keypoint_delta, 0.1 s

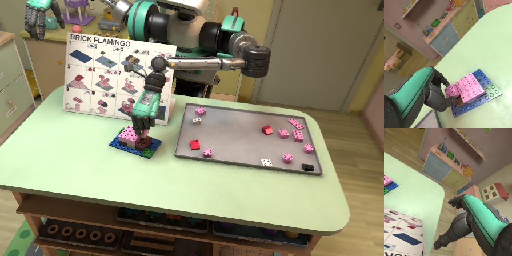R -454 393 965, 0 100 0, -29 0 -96, 96, tips 15 -12 123, 21 106 124, 4 106 125, -13 107 122, -28 104 102. L -124 620 736, 0 100 0, 34 0 94, 15, tips 15 -25 124, 15 -65 125, 7 -45 62, -10 -43 56, -22 -42 51. Base. Camera 1499, 5 63 77, 100 -7 0

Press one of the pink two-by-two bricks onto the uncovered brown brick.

R500500500499500500499501500t500500500 L504500499495501486504501513t504467488i506530487m500500500r500500500l500500500 B500500500
